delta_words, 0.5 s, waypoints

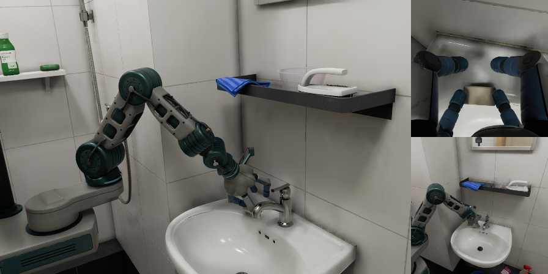R 130 536 1109, 49 77 41, 4 45 -89, 60, tips 0 -36 157, 35 0 157, 0 44 160, -44 0 160. Camera 593, -2 27 96, 100 6 0

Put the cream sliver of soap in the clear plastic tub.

R left 3 up 14 near 2 tipaway 0 close 15t500500500i500500500m500470490r529500490
